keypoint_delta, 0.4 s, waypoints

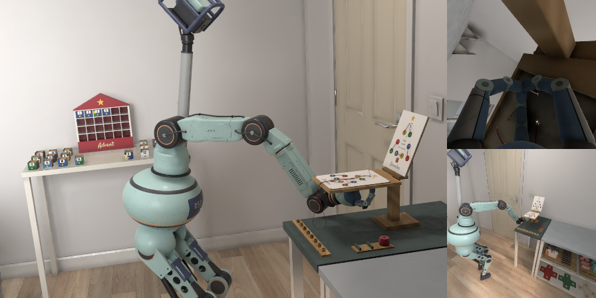R 457 565 1658, 59 -40 -70, -6 -89 46, 0, tips 0 -5 133, 7 4 133, -7 3 132. Base. Camera 1517, -2 24 97, 100 7 0

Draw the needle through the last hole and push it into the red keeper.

R500499502500503500501503500t500504498i493496494m507497495 B500500500
